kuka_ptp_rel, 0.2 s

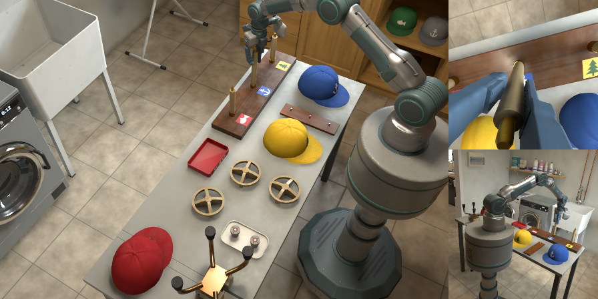R joints 4 59 65 0 56 -166, 729 -42 191, -2 1 -100, -31 -95 0, 24. Torso joints 323. Base. Camera -143 1102 1422, 41 -44 -80, -73 -68 0

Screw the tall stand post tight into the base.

PTP_REL {A1 -0.31, A2 -0.66, A3 1.40, A4 -0.35, A5 -0.87, A6 23.14}
GRIP(0.0)
